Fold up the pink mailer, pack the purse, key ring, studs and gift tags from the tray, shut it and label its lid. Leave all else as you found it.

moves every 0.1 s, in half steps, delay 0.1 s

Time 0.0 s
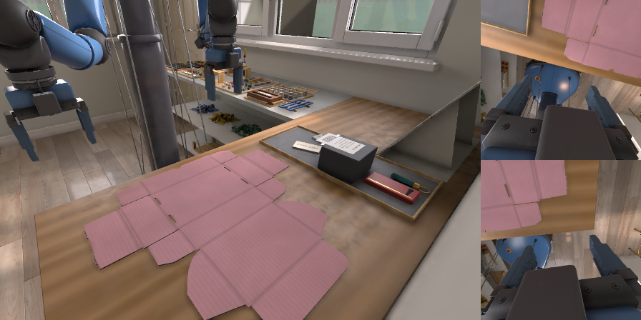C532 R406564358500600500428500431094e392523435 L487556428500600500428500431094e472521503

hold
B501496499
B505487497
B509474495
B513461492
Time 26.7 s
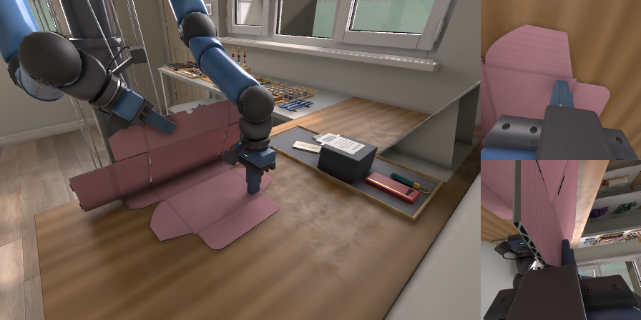C532 R458558374556570545435504576007e373534401 L508602370500600500564500423000e470514434

R448490567475498478500
R446500567475498478500
R446506567477498479500
R463508546485498485500 L500498500
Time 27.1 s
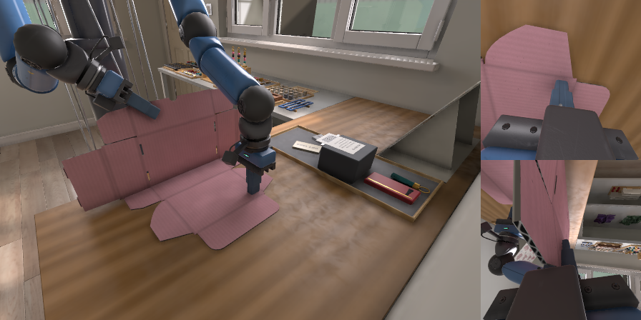C532 R444556391569566530438531572007e348537426 L508602370500600500564500423000e470514434

R487504517494498494500 L502478500
R500506500494500496500 L510448505
R502510494489502491500 L519424513
R500518496483502485500 L534426532
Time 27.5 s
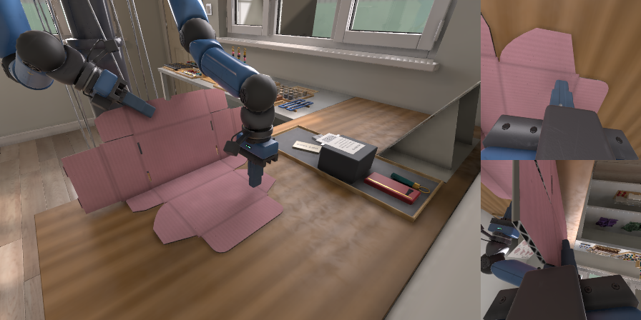C532 R443557392572564526440539570007e343536430 L510592371500600500564500423000e468518438

R498528498477502481500 L551438547
R498536500475504478500 L563448554
R500542500475504478500 L567452554
R491546510477502481500 L567452552
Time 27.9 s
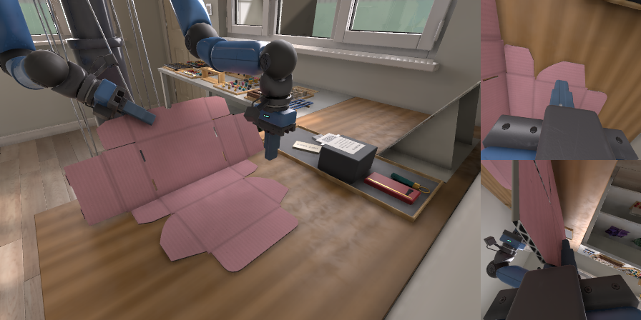C532 R443565392582556513449560562007e335533437 L522579382500600499564499423000e472520445

R481548523481500483500 L567452552
R474550530483500485500 L565450552
R476552531483500485500 L561450552
R478556527481500485500 L536482536485498509500
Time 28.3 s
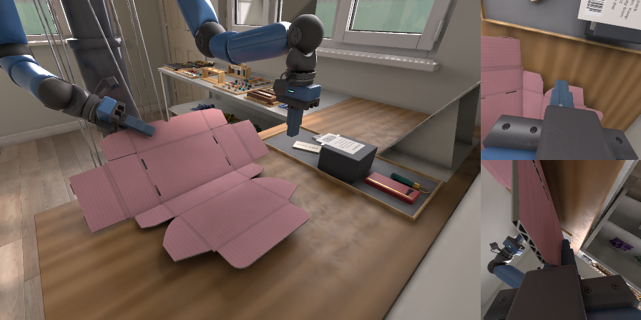C532 R438576397589546506458575551007e325529442 L537568394500600500564499423000e479519448

R481558523481500485500 L497528510465494520500
R485560519483500485500 L476554497454492527500
R487562515483500485500 L472556492452492529500
R491554510485500487500 L476546493459494524500
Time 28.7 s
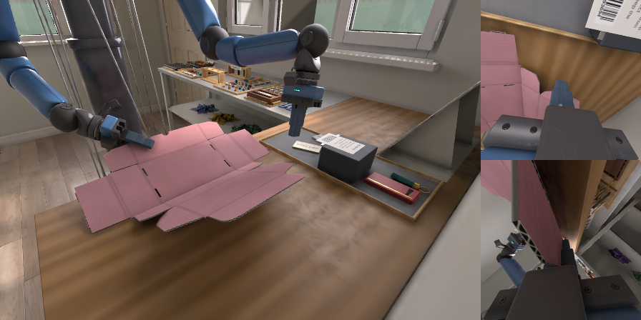C532 R434589402594535499468586539007e322528441 L534577394483593469569489428000e479524459

R496542506489500491500 L482534495469496518500
R498532502492500494500 L486526497473496514500
R498530502494500494500 L488524497475496515500
R498522502496502496500 L482534497469496518500
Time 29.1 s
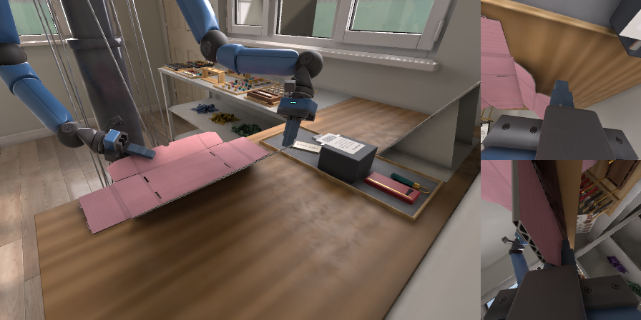C532 R433597403596529497474591532007e325530438 L531583394473581449573482434000e478526464

R500510502 L478542497459494524500
L484532499467494518500
L494512500486496507500
hold
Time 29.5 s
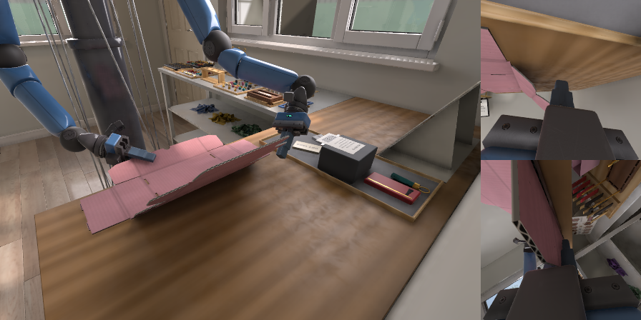C532 R434598403596528496475592531007e325530437 L528590393466564431578478441000e479526467

hold
R500498498508500506500
R500496498515500511500
R500494496519500515500
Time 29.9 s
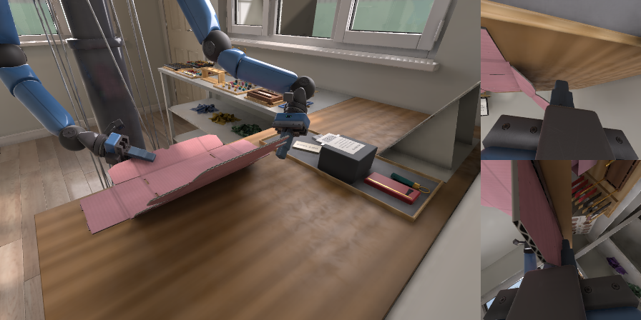C532 R433598402595532498471589535007e325530438 L527590393466564431578478441000e479526467

R502492494523500517500
R502494492525500520500
R502494492525500520500
R502494492525500520500
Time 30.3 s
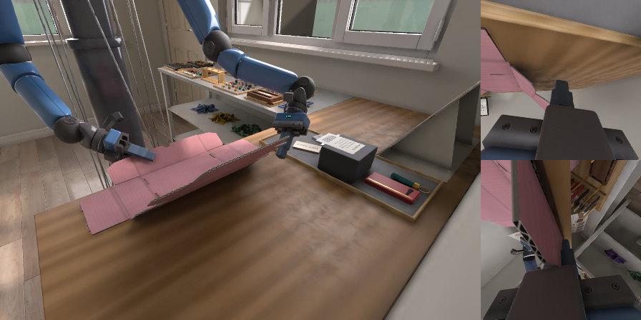C532 R434596401589544504459577549007e327530441 L527590393466564431578478441000e479526467

R502494492525500520500 L496502498
R504494492527502520500 L481514485
R506494492529502522500 L464528470
R506496492531500524500 L454528461
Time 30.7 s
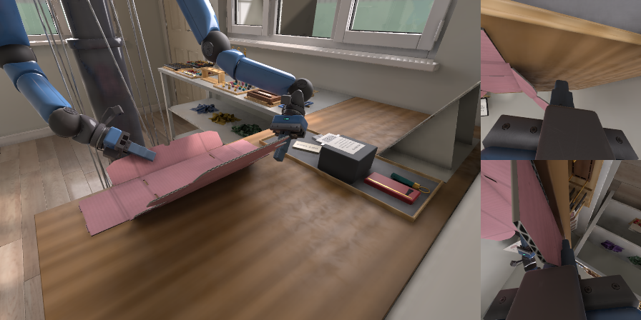C532 R435595400583554512450563560007e329531440 L524592391466564431578478441000e478526466

R507496490531500524500 L452520465
R506496492531500524500 L456508495
R506498492531500524500 L462498526
R506498492531500522500 L464492540
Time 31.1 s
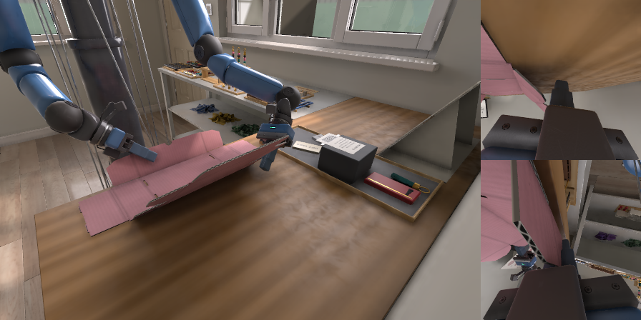C532 R436593397571566526440536572007e338534435 L514595388466565432578478441000e469531468

R508500492531500522500 L464492540
R510502493531502524500 L458496540
R513502491529504524500 L452500537
R513504491529502522500 L448498529
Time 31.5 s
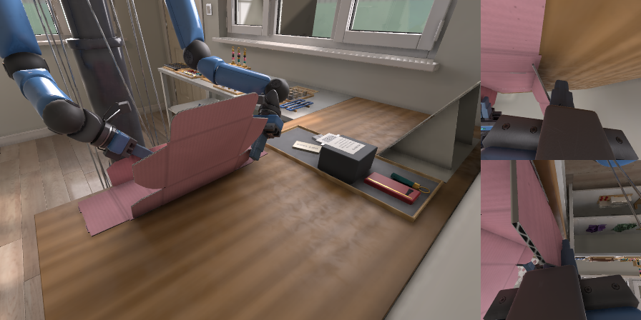C532 R437592395558570541436508576007e348537426 L506592397467565431578477441000e458535476

R510504493529502522500 L451490517
R510506493529502522500 L454488499500502500500
R510508493529502522500 L457486483
R510508493529500522500 L462486472
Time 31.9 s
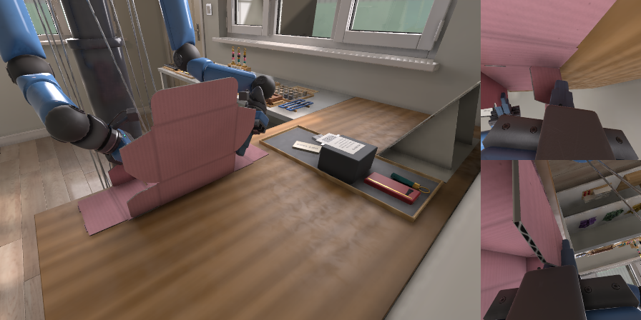C532 R439592393548569554437484576007e355538419 L497590398467565432577478441000e451537480

R508510494529500522500 L464490464
R508510494529500522500 L470500458
R508510496529498522500 L477514455
R506512496529498522500 L485522453
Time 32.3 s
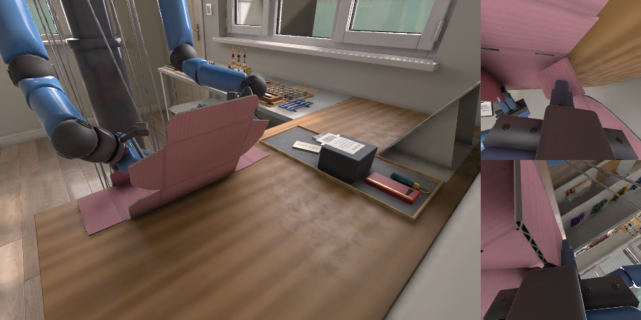C532 R441593391536562570444455569007e367536406 L489590389466565432577478441000e448537479

R506512496529498522500 L495522456
R506514496529498522500 L500516474
R506514498529498522500 L500498494
R506514498529498522500 L495458516
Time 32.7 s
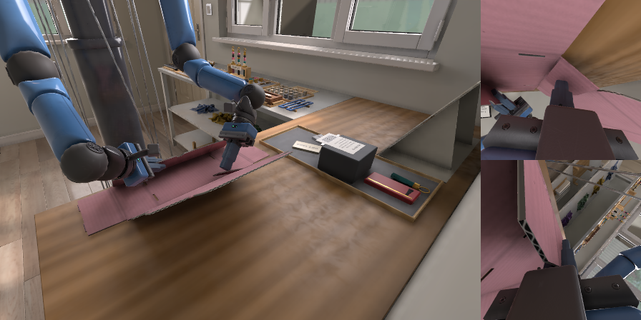C532 R443595389526551582454432557007e378532394 L488593383466565432577478441000e451536476

R504512500523498517500 L490422535500502498500
R500506506502498502500 L477424555498514492500
R497502510483498485500 L466442566497526484500
R495498512475498478500 L464464570497536476500
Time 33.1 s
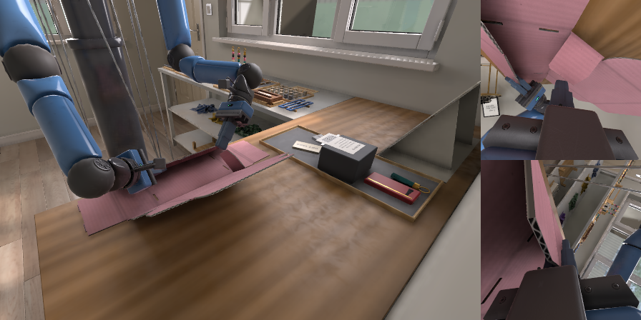C532 R443595389524549584456429555007e380531392 L483578394464566434569472434000e443538483

R493498514473500476500 L464480570498542472500
R493498514473500474500 L466490568498544472500
R493498514473500474500 L472496564498542472500
R493498514471500474500 L476502561498542470500
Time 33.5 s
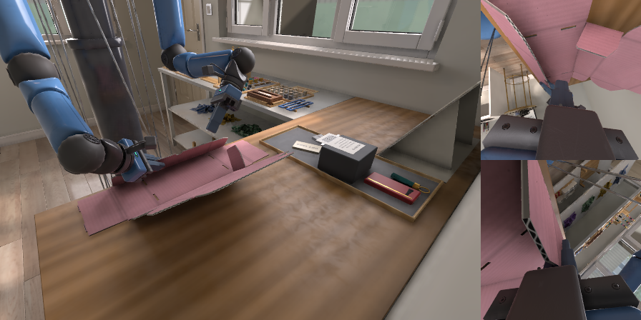C532 R441594390533561572445450567007e369536404 L476575408461574445538459417000e436538489

R493500516473500474500 L478506559498544470500
R493500514473500474500 L481510555498544472500
R493502514473500474500 L485514551498542472500
R493504514473500474500 L491518546498542472500
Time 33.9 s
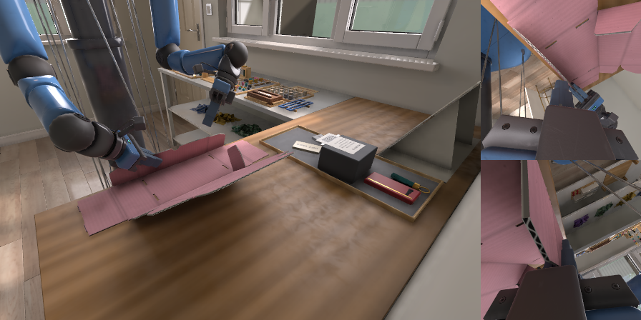C532 R440592392545568558438477575007e359538415 L472577421462581456499452412000e430537493

R493504516473500474500 L493524542500542470500
R493504516473500474500 L496528540500542470500
R493506514475500476500 L498530538498542472500
R497506510487500485500 L504534532498542472500
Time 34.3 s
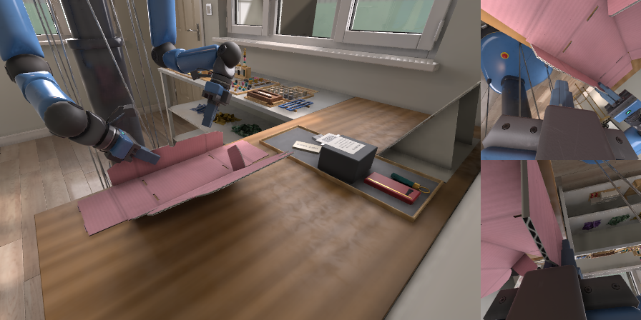C532 R438592395557570543437504577007e349537425 L471583430469589466461456419000e425536497

L508540529498542470500
L515550521498542470500
L519554515498538472500
L513534509499524484500
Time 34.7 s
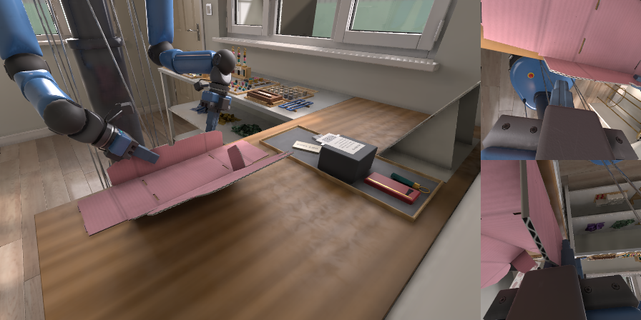C532 R438592395558570541437507577007e348537426 L474593435480594473429467437000e422535499

L504510502
hold
hold
L513498485
L524498471
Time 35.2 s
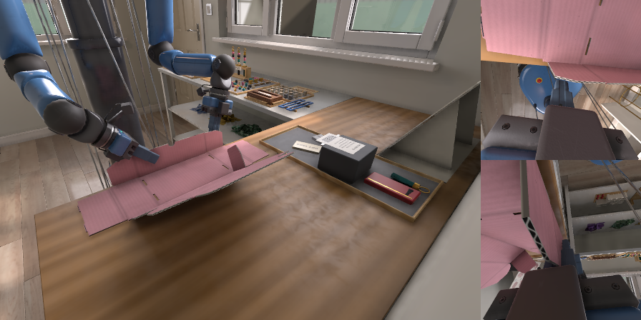C532 R438592395558570541437507577007e348537426 L475595435481594473427468440000e424535499

L530496464
L530496460
L523498453
L511498451
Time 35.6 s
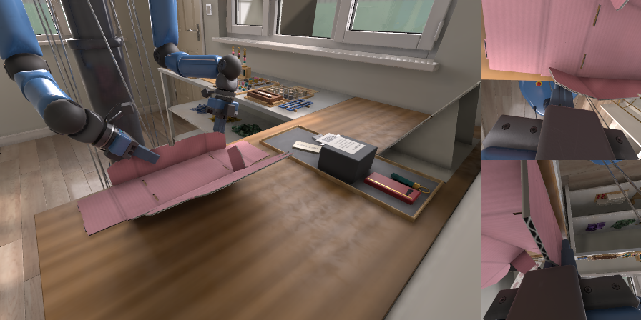C532 R438592395558570541438507578007e348537426 L480594428481594473427468440000e430537494

L499498450
L491500451
L481500455
L470500460
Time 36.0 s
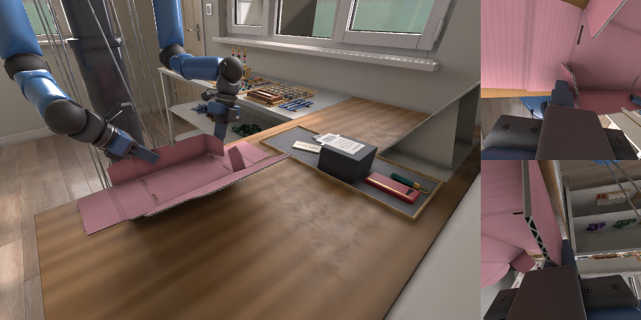C532 R438592395559570540438507578007e348537426 L480594416481595474427468440000e437538489

L462500470
L455500479
L450500491
L454500501
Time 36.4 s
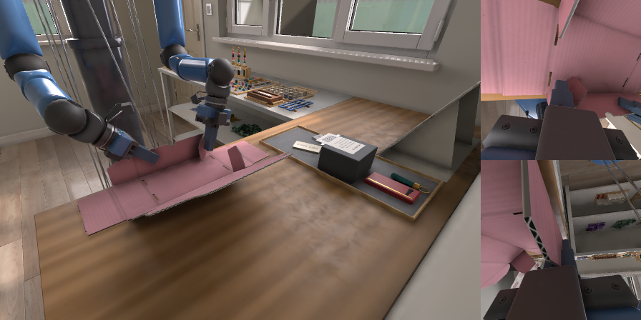C532 R438592395558570541437507578007e348537426 L471594410481595474427468440000e436537492

L472500504
L492496502
L502474494500500500500
L509448490
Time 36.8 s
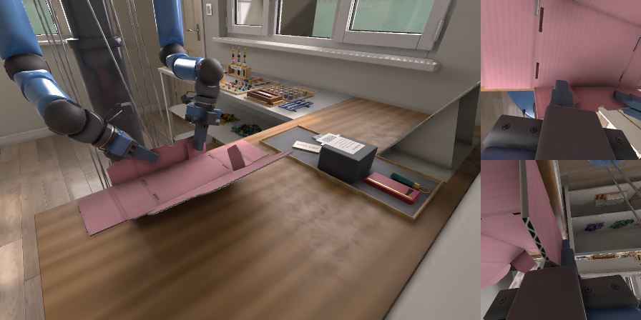C532 R438592395558570541437507577007e348537426 L466593411481594473427468440000e435537494

L509438489
L513438489
L537440480496500504500
L562442474492498506500
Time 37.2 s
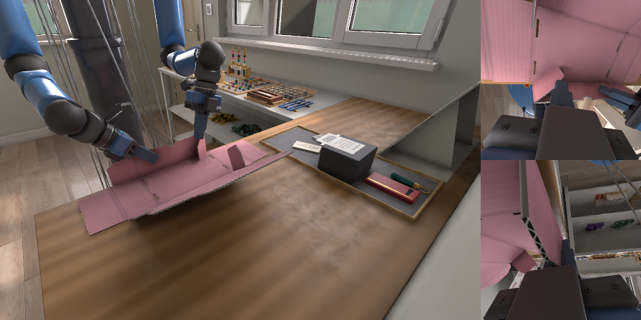C532 R438592395558570541437507577007e348537426 L469579408481594473427468440000e438538489

L576448477490496507500
L581452483487498509500
L585460491485496511500
L588466499483494511500
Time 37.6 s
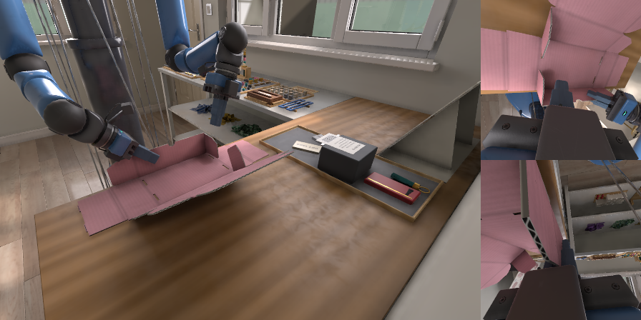C532 R438592395558570541437507577007e348537426 L486568404476590464430458442000e447537479

L587478513479494513500
L585494527477494515500
L572514540477494515500
L559530552477494515500
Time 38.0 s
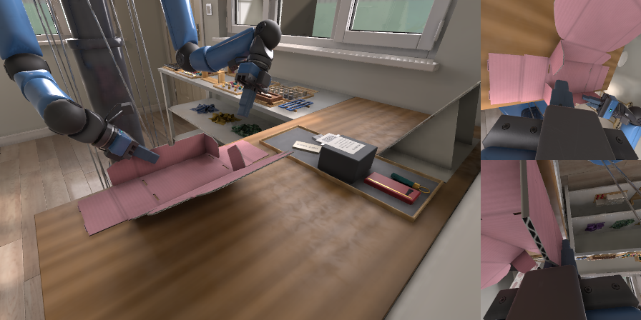C532 R438592395558570541437507577007e348537426 L503564407469581451437444446000e455536477

L542542561479494513500
R502502502504500498500 L528552564483496511500
R504488500512500507500 L516558565485496511500
R506472496521500515500 L510560567485496509500
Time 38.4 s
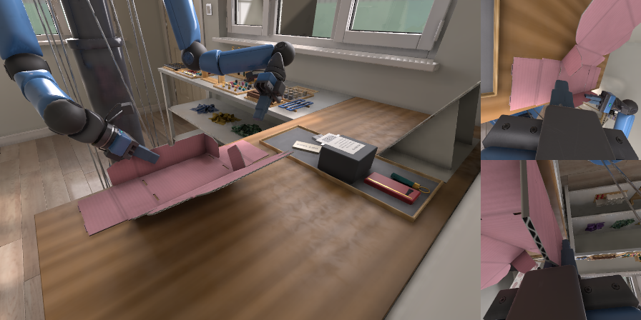C532 R438592395557570542437505577007e349537425 L513574422463567436447428455000e458536482

R511462491525498518500 L500564566488496507500
R513462487525498518500 L494566564490496507500
R513464485525500518500 L486568561492498506500
R511468485521500515500 L485562557494498504500
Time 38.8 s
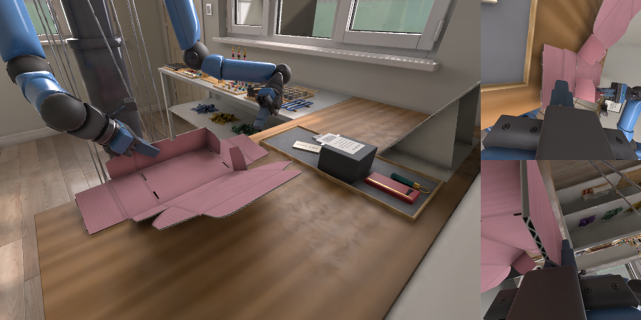C532 R440584392547569555438482576007e358538416 L513589437461558428453420462000e459536485

R507480490513500509500 L490538535
L495512512
R500500500
hold
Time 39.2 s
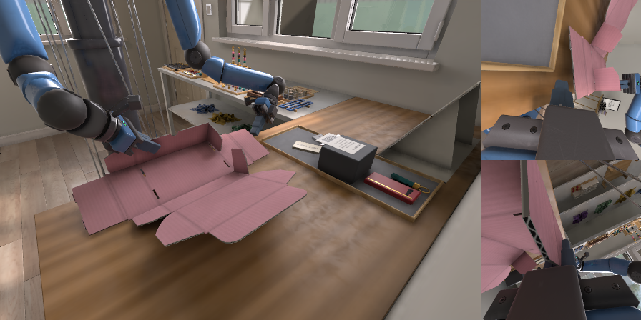C532 R441581391543567560439472574007e361537413 L511596443461556427454419463000e459536486

R500500500500500500500 L498502498
L485512487
L470522474
L460516466
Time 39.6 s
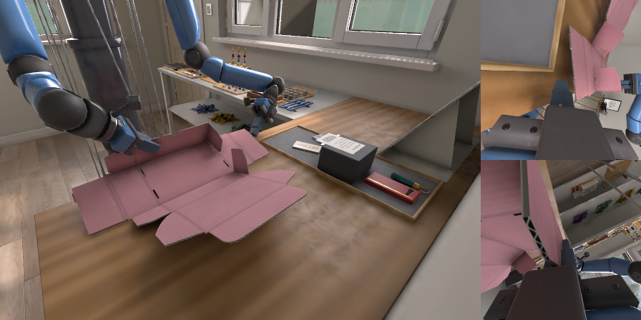C532 R441581391543567560439472574007e361537413 L509597441461556427454419463000e456536486

R498502502498500498500 L460504466
R494514506491500489500 L473500480
R493524514483498481500 L489496491
R495532518481500479500 L499482480
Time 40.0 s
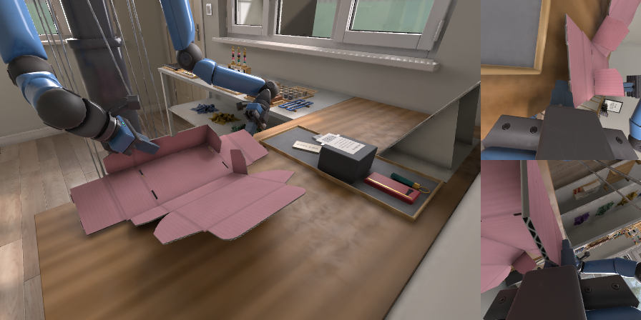C532 R440583391546569557438479576007e357538417 L502599435461556427454419463000e451537485

R491536515481500483500 L514462467
R491536511481500485500 L520452461
R491534510481498487500 L516452461
R494522506488498493500 L502450466
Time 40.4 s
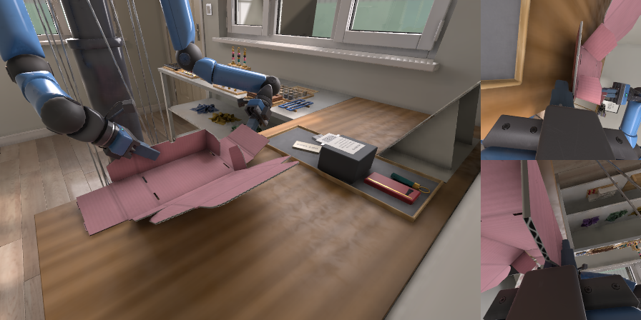C532 R439589394555569547437497577007e351537423 L505592429461556427454419463000e452537484

L486448471
L476450472500498500500
L470454470500498498500
L468460468500498494500
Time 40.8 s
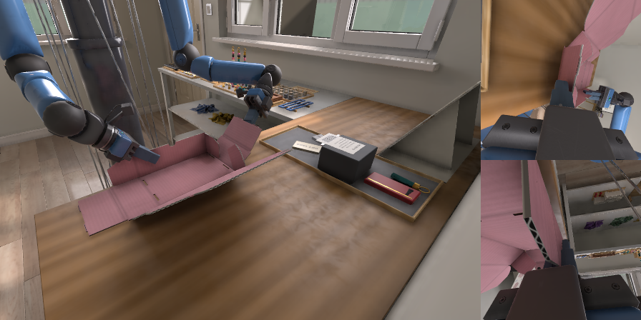C532 R438592394557569543437504577007e349537425 L502580422461557427454420462000e446537484

L466466464502496492500
L462472462502496492500
L460476460502496492500
L458482457503496490500
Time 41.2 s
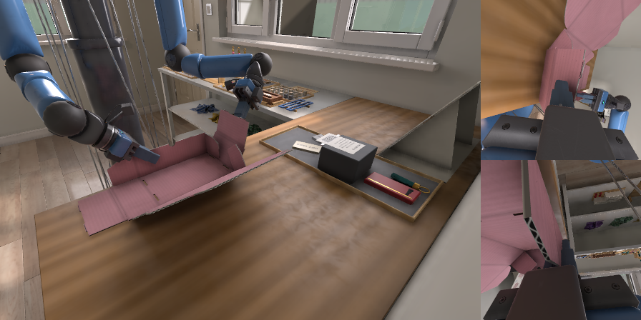C532 R438592394557570543437504577007e349537425 L494573414467561428450424459000e438538487

L464484462503496488510
L492482494504498492508
L520478527504502496510
L534476542504504498500
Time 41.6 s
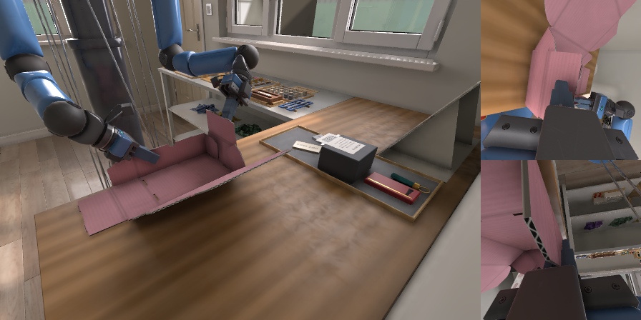C532 R438592394557570544436504577007e349537425 L489568410473565430446429455000e436538488

L530474540506506498512
L501464522509524489500
L470456504510544475504
L456464495508550468500
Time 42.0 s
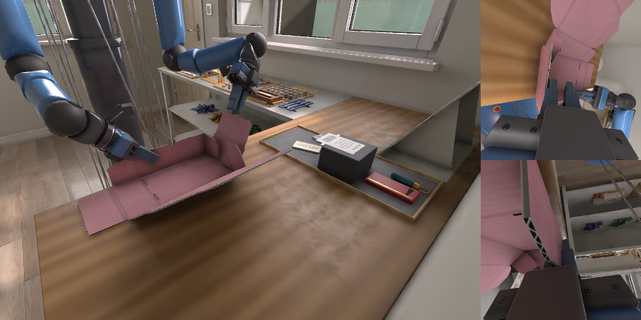C532 R438592395556570543436504577007e349537425 L492561416469571437435435460018e440538486

L454478493506550466504
L456490493504550464500
L458496493502548462504
L458504493504546464500
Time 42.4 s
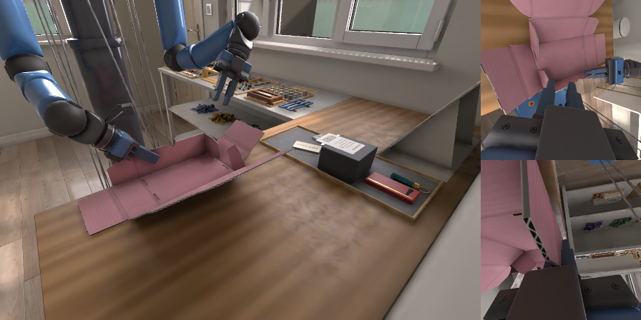C532 R438592395556570544436504577007e349537425 L482557415469582453410459488026e440538486

L460512494506548464503
L462518496506550466500
L462524496510550469504
L462532496514550471500
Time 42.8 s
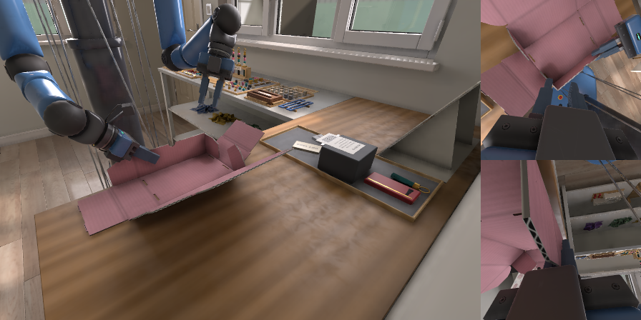C532 R438592395556570544436504577007e349537425 L473560414477592467404484522033e438538488

L464538496516550473504
L464544498518550473500
L464552498522550475503
L464566496520550475500
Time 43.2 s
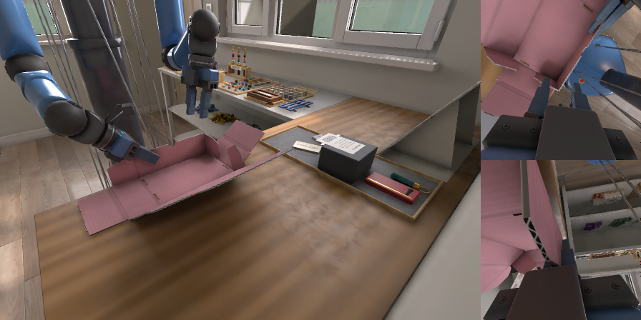C532 R438592395556570544436504577007e349537425 L465569413489599487418498557040e439538488

L468570494514548475500
L480546499507530484500
L494514500
L500500498500500500500
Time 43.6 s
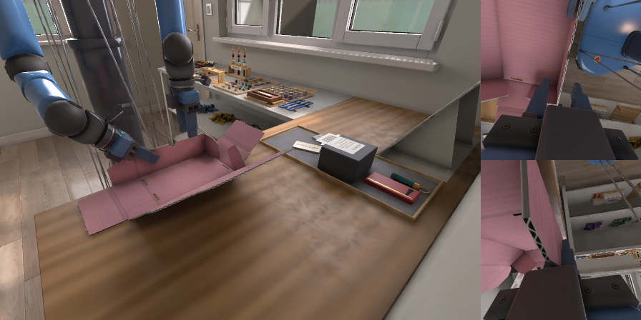C532 R438592395556570544436504577007e349537425 L459581412502600498437503577040e439538489

hold
L500502500500500500492
L502518502
L504536504498498500484
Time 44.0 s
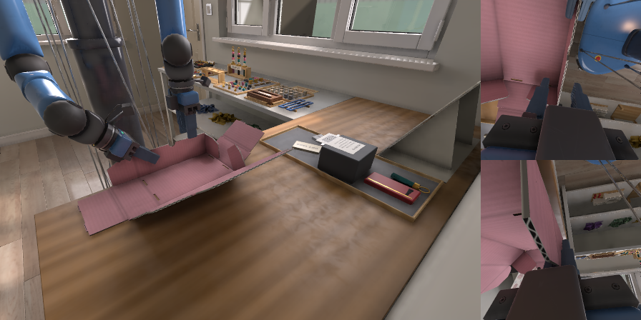C532 R438592395556570544436503577007e349537425 L460582412502600498437503577040e439538490

L506544506
L504542506498500498500
L502524504
hold
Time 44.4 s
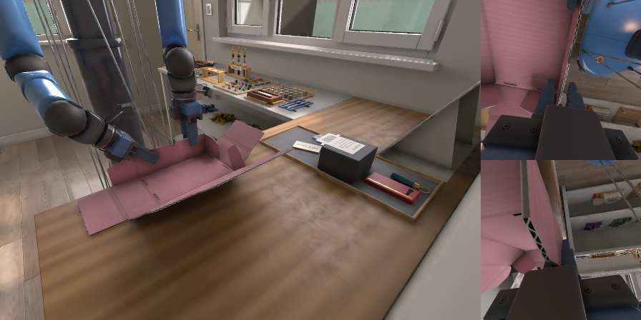C532 R438592395556570544436503577007e349537425 L460590413502600497436504577024e438537492

hold
L500500500500500500476
hold
hold
hold
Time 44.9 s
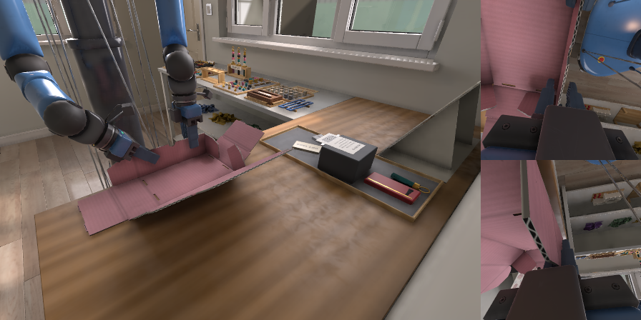C532 R438592395556570544436503577007e349537425 L461591413503600497436504577018e438537492

hold
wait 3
R502500500502500498528
hold
hold
